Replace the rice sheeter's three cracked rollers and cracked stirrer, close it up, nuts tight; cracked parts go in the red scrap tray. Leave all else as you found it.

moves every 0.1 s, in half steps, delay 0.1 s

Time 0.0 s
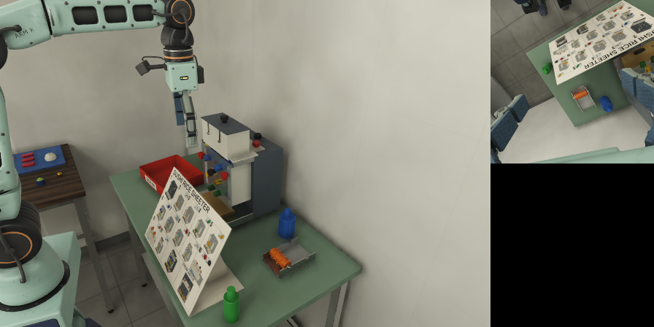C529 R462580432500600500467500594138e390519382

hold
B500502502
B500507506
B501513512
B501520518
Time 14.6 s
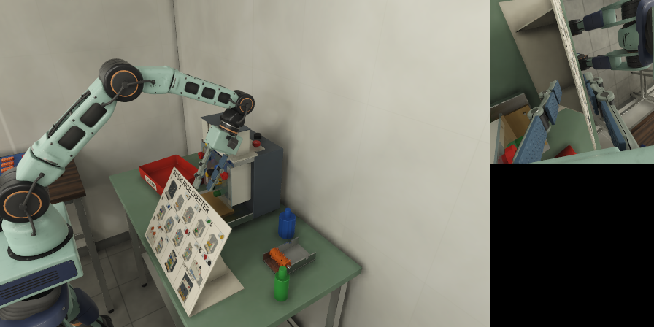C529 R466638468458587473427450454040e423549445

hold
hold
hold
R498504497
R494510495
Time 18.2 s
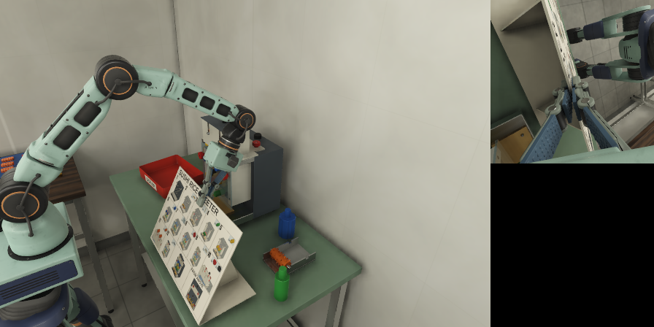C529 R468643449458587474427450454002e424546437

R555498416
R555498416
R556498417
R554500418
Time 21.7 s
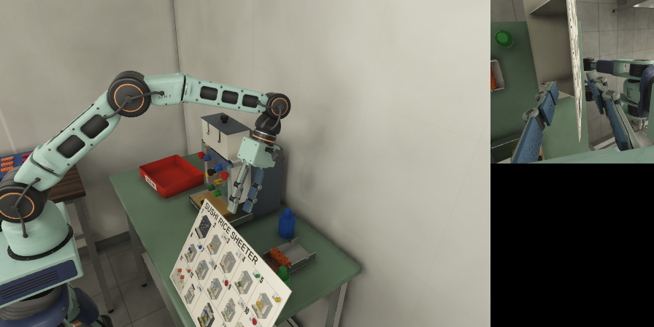C529 R496628430471591470436458435050e432552430

R491446586512464489500
R490446589513464488500
R488448588512464489500
R487450591512464489500
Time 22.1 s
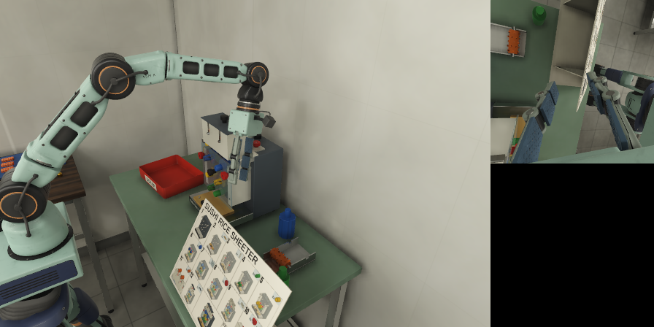C529 R494614451490595472456470415050e420542435

R487452594513462488500
R485456592515462489500
R481460593515462489500
R482464595515464489500
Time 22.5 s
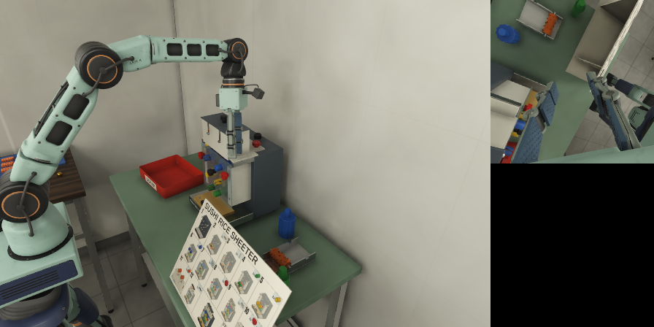C529 R490604471505598480481482404050e413537437

R481466596513464488500
R479468597513462488500
R477472598513460488500
R479476600512462486500
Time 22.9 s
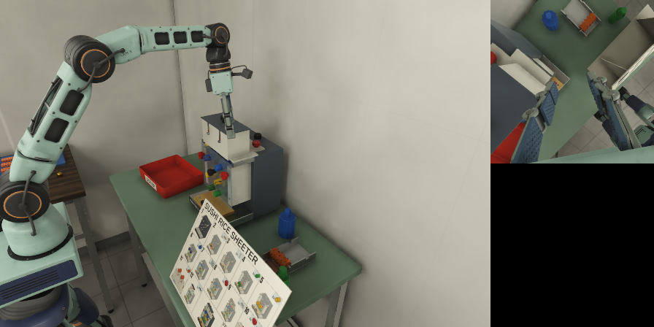C529 R486598490516598491504490401050e409535439

R478480602514462485500
R477482604514462485500
R477484601513462483500
R478490595513464483500
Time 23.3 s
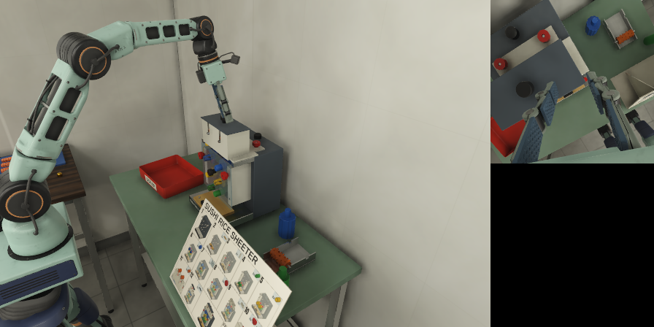C529 R482593512527596506532497405050e405534442

R482500580511470487500
R490506557509478491500
R496512532505488494500
R501512514
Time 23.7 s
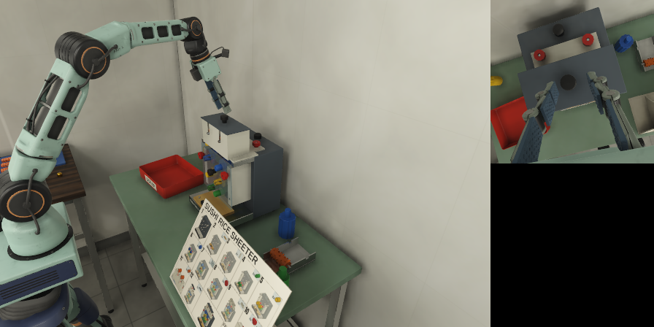C529 R478592529533592520552499415050e404535444

R500506503
R500502500
hold
hold
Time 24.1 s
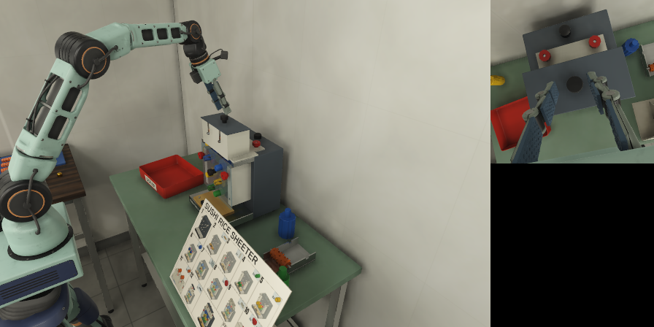C529 R478594531534592521554500416050e403535444

R502506499
R502514499
R502524499502500499500
R502532499
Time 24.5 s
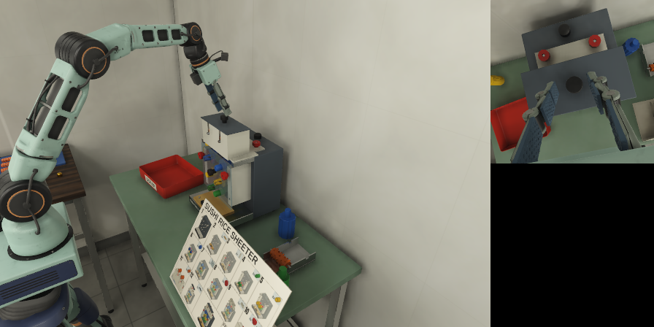C529 R478597531534591522554500416050e403534444

R503532498
R502528499
R500520500
R501508502
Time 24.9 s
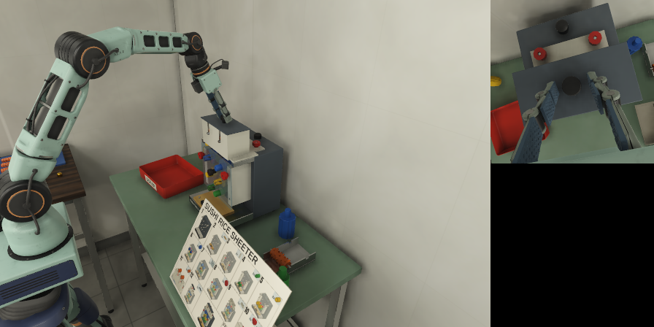C529 R478603530535591522554500416050e404534443

R500504500
R500502500
hold
R500500500500500500460
R500500500500500500460
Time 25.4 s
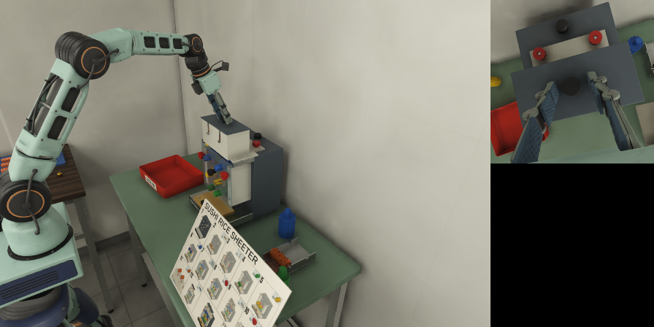C529 R479603530535591522554500416050e404535443

R500500500500500500460
R500500500500500500460
R500500500500500500467
hold
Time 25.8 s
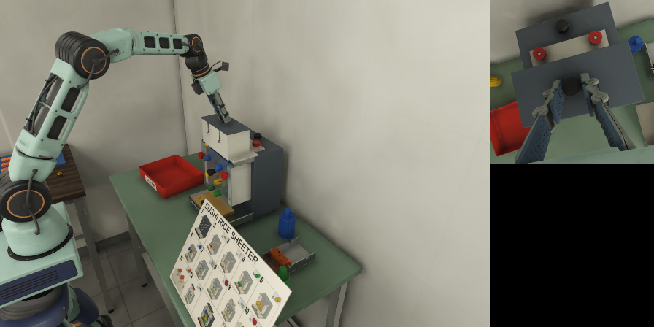C529 R479603530535591522554500416029e404535443

hold
hold
R500494500
R500486500
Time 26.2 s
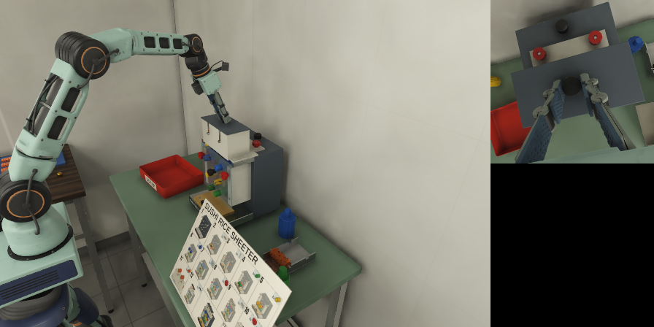C529 R479603530535591522553500416028e404535443

R495474496501500502500
R487464492500500503500
R469460481498504504500
R452462471498506507500
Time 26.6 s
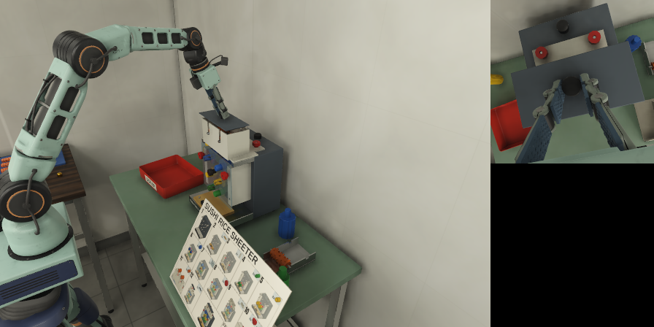C529 R475597528533592521553501415028e402533442

R432472461496506508500
R421486456491506509500
R419504460491504504500
R420520464490500500500
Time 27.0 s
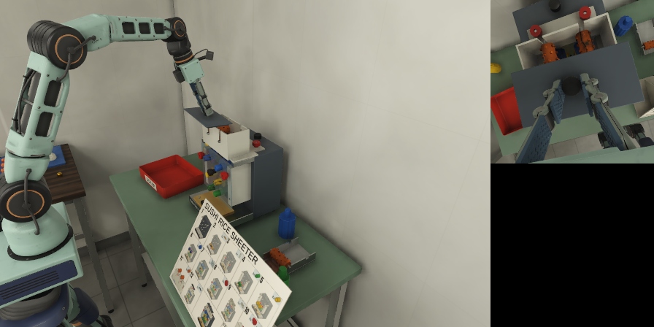C529 R462593521529594517549500413028e395528436

R426540470488494494500
R438556476488490487500
R447572479490486483500
R455580476490484480500
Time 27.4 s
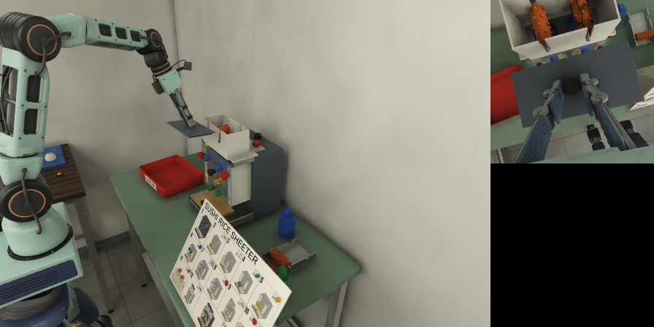C529 R446605514537592511554488417028e382522429

R461582474493484480500
R466586473496486481500
R468588469497486482500
R466588468497488485500
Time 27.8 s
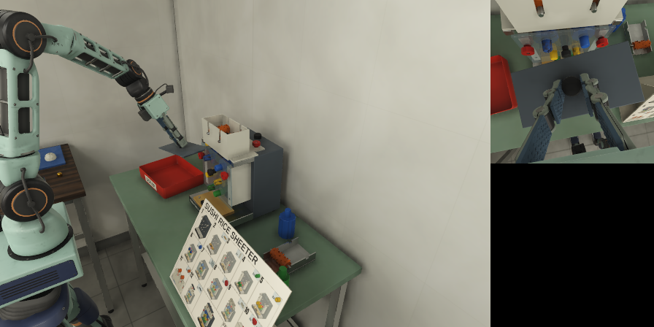C529 R439622509549587512560477423028e378521428

R466586468499490488500
R466586468501492492500
R468588469502494496500
R467590472503498498500
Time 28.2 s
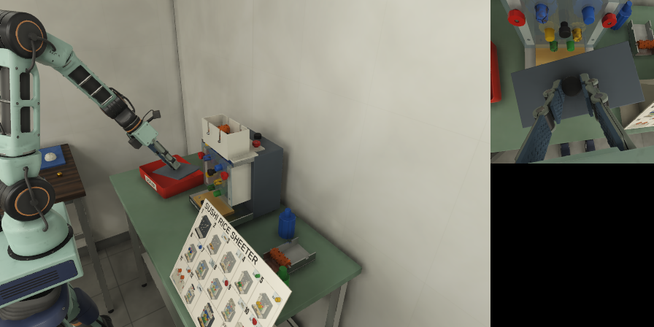C529 R431643502555582516563472428028e377522432

R469592478505502504500
R468594484506504508500
R471594491508506511500
R473592500509508513500e529538570
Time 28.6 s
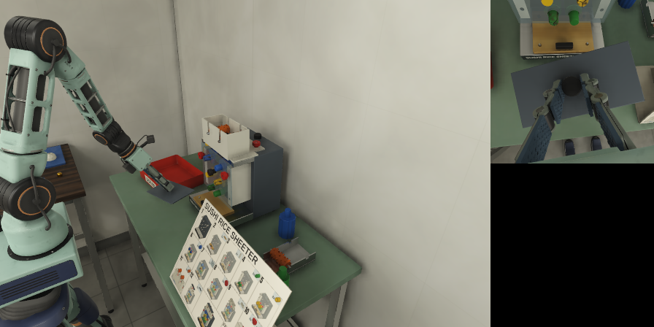C529 R425661498553583519563477426028e381525440

R473594507510512517500
R476592515511514522500
R481592519509514523500
R485590523510512520500
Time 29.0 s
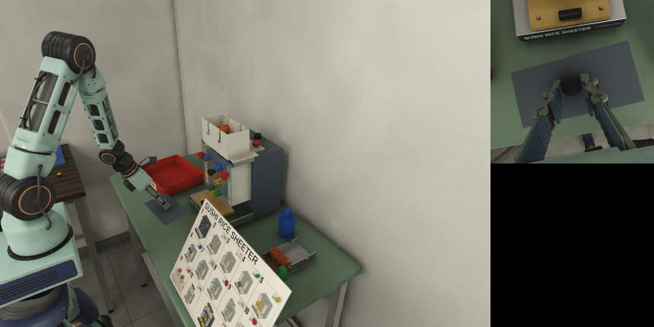C529 R419684501541589521558492419028e393538459

R487582519509510516500
R492570513505506511500
R498548507
R498532501
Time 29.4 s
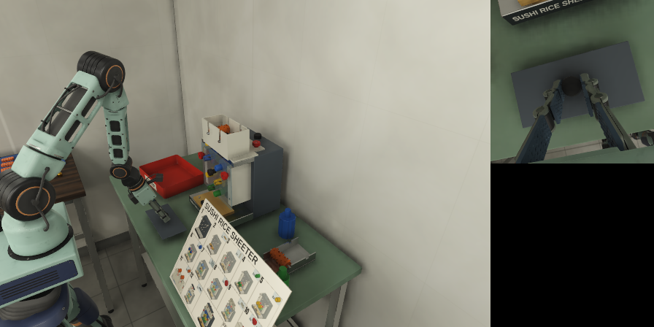C529 R417698504535591522554500416028e402549466

R500516500
R502506499
R502502499
hold
hold
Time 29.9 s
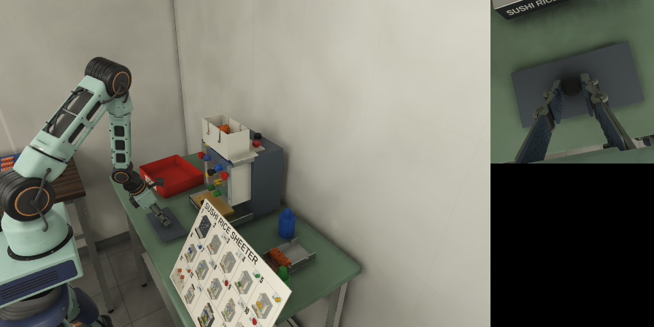C529 R418702504535591523554500416028e406553468

R500500500
hold
hold
hold
R500500500500500500518
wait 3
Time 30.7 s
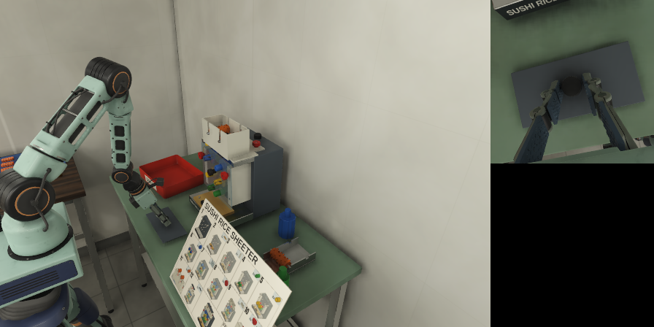C529 R418702504535591523554500416046e406553468

R500498500
R499490498
R499476498
R500454497500502497500
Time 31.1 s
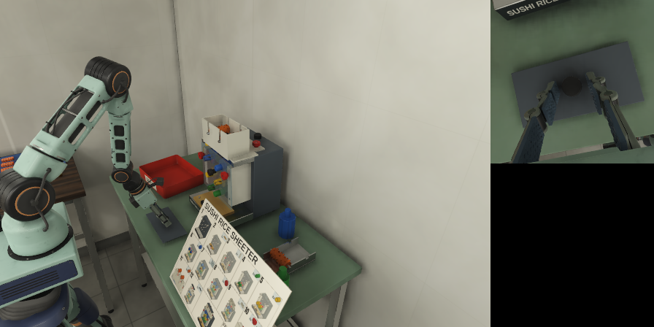C529 R417700504535591523554500416046e404551467

R508432497500502493500
R516416498499502488500
R524408502498502484500
R534404505498502484500
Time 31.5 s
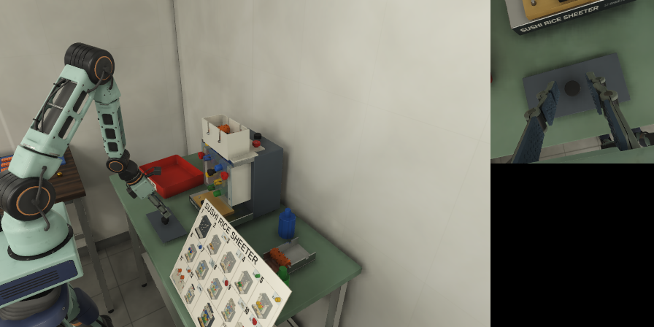C529 R420685503541589522553497415046e393538458

R536406506497504485500
R540408508498504487500
R540410511496504488500
R543410511497504490500
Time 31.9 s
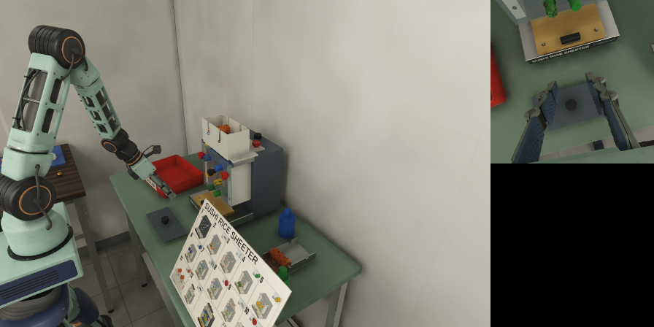C529 R428664505550584520550490414046e384528446

R544410513498504494500
R548408512498506497500
R548412512496506498500
R548412512497504500500
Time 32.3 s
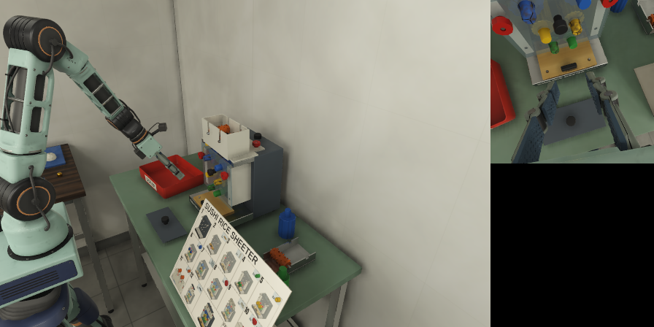C529 R437644507554582516546487412046e381524436

R548412512498504501500
R550414511498504504500
R550418511498502507500
R553418508499502508500
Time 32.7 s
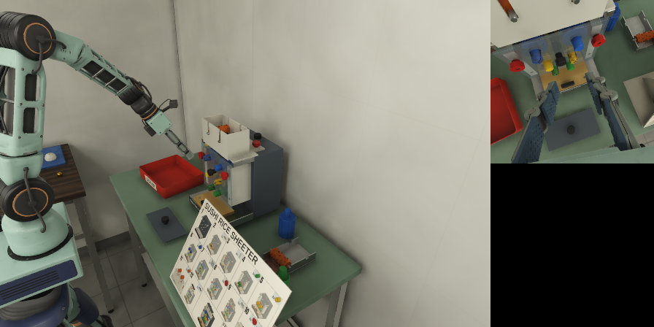C529 R447627509553584514544486411046e381522431

R555418507499502508500
R560422508500500510500
R567428511502498513500
R573436516502496513500
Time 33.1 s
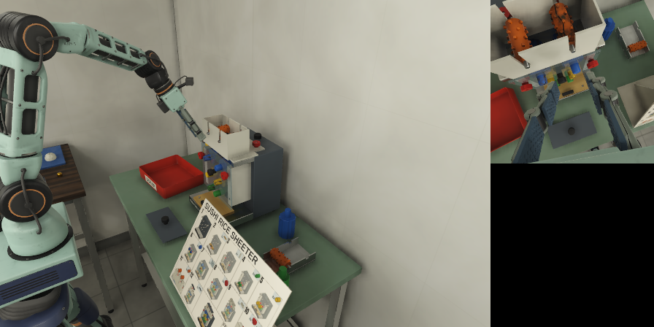C529 R460608511546588513544490411046e386523430

R577452521504494512500
R580470531505492511500
R576488533508490507500
R564506533507490502500
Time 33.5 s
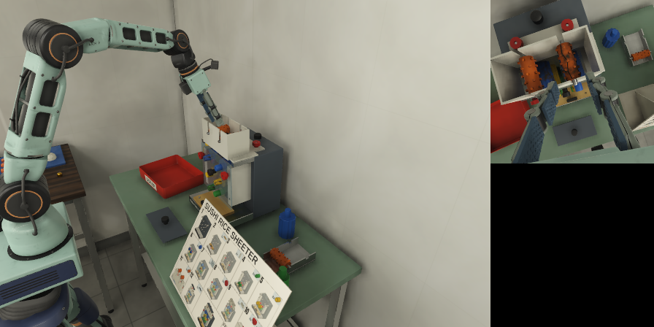C529 R477599517536592517549497413046e400530436

R543514525506492501500
R523516515
R509514506
hold
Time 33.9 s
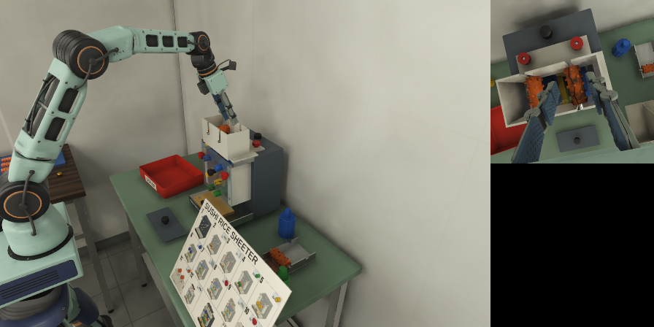C529 R485602521534592521553500416046e406534438

hold
hold
R500500500
R501502502
R500508500
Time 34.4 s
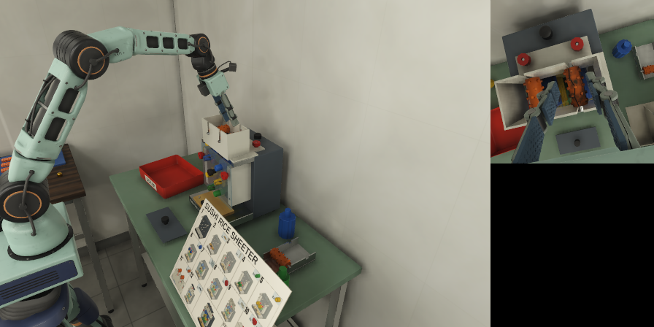C529 R485602521534591522553500415046e406533438

R500516500
R500526500
R500536500
R500544500
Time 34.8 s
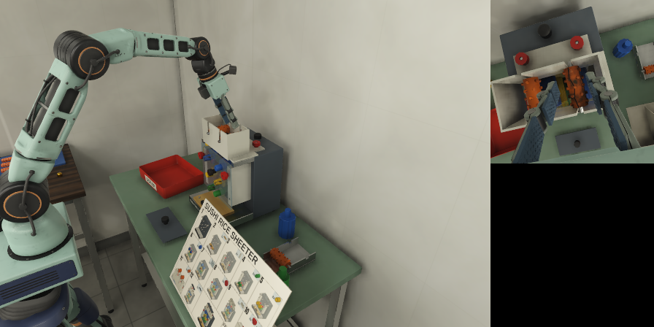C529 R485606521534591522553500415046e406534438

R500546500
R500542500
R500534500500500497500
R500526500
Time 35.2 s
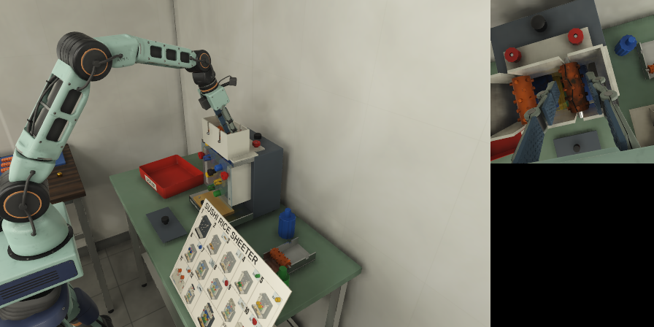C529 R485615521534591522553500415046e407534439

R498516501
R500508500
R500506500
hold
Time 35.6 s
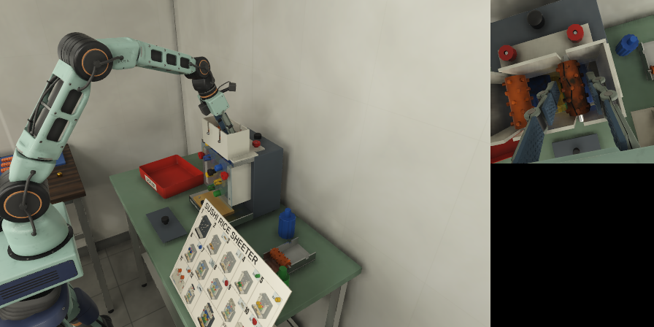C529 R485619521535591522553499416046e407535439

hold
R499500498500500500460
R499500498500500500460
R500500500500500500460
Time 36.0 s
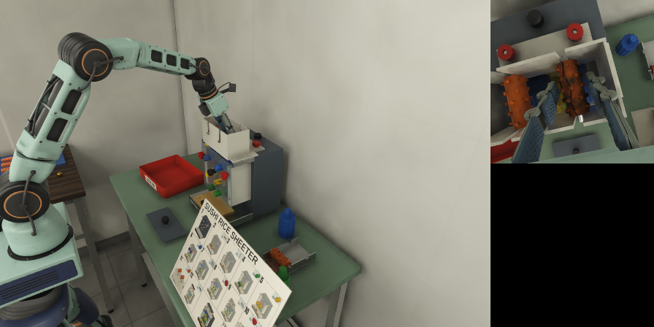C529 R485619521535591522553499416046e407535439

hold
hold
hold
R500500500500500500490
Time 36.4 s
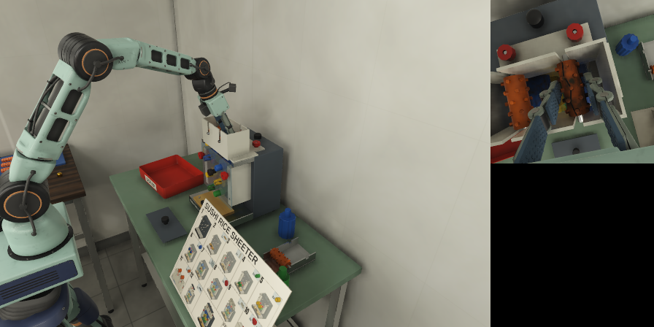C529 R485619521535591522553499416038e407535439

R500500500500500500490
R500500500500500500490
hold
hold
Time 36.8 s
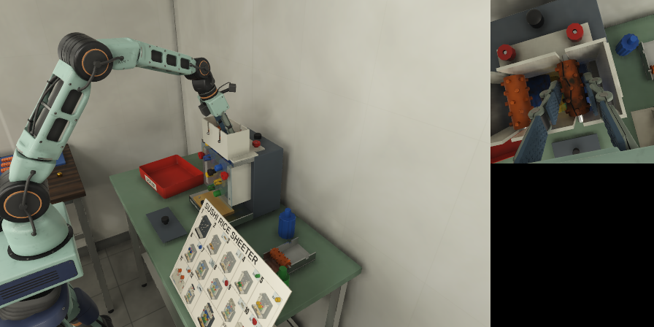C529 R485619521535591522553499416038e407535439

hold
hold
hold
hold
R500492500
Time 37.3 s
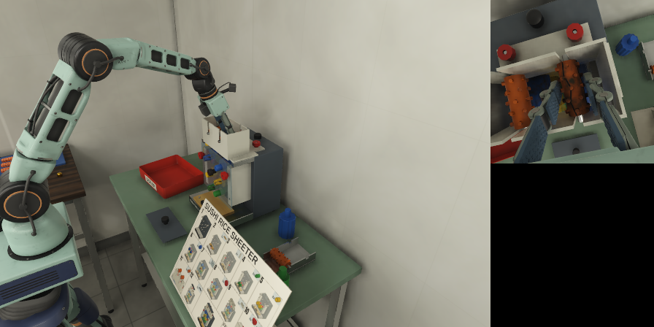C529 R485619521535591522553499416038e407535439

R500482500
R500466500
R500454500
R500444500
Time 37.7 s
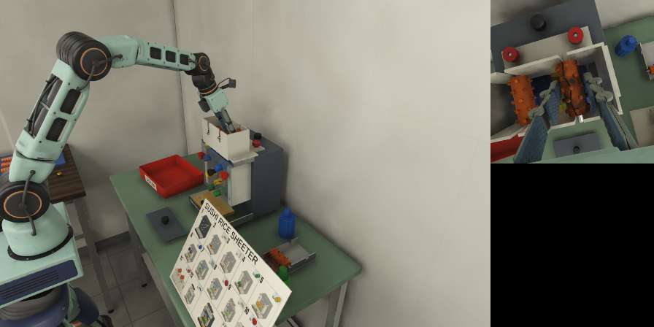C529 R485614521535591522553499415038e407534439

R498438501
R486438508502500499500
R469442515505500496500
R450448526506500495500
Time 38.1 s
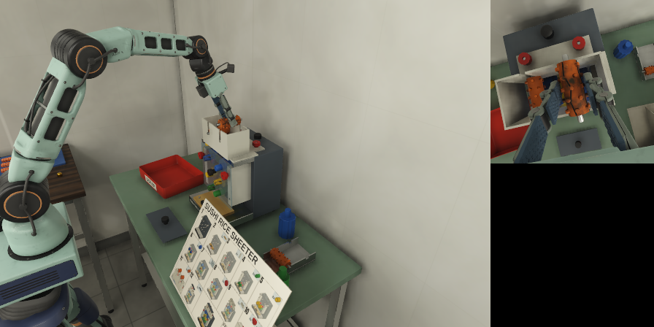C529 R482600523536590523553500416038e403532437

R434456535508498494500
R425464547509498496500
R421474555508498497500
R424490558503496498500
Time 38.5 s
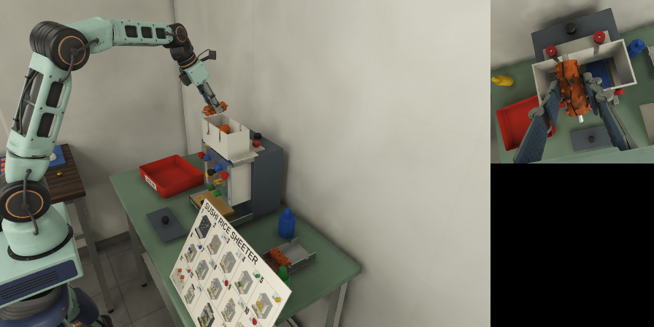C529 R469592531539587529554503416038e396528436

R426502561500496500500
R429518559498494504500
R431532558496494505500
R437546553495494504500
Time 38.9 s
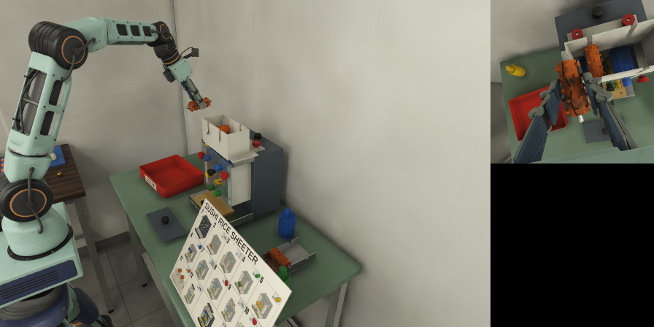C529 R453594544537588529557503418038e393529441

R440556551494492505500
R444568546492492506500
R449574542494492505500
R454580539495492504500
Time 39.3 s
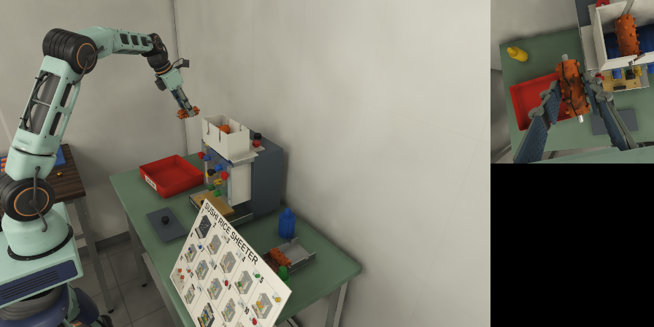C529 R439609556532591526562501421038e394535453

R459584535495492504500
R463588534495492504500
R466590535495494504500
R470590534497494502500
